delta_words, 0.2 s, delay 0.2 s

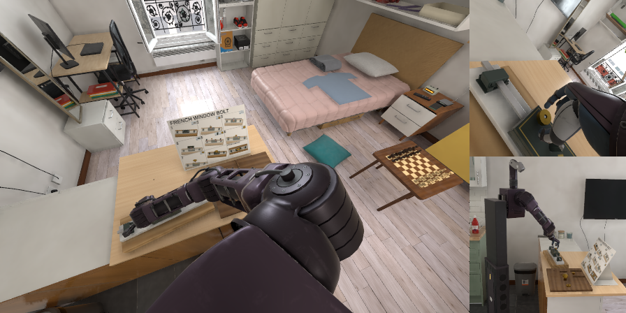R -368 700 200, 0 100 0, -66 0 75, 22, tips 5 15 103, 15 62 105, 6 36 55, -9 36 48, -18 34 44. Base. Head -48 55. Camera 810, 0 82 57, 100 0 0

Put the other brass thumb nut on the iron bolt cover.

R up 7 tipaway 0 open 2t507499501i498502500m499500507r500498506l501499505 B500500500
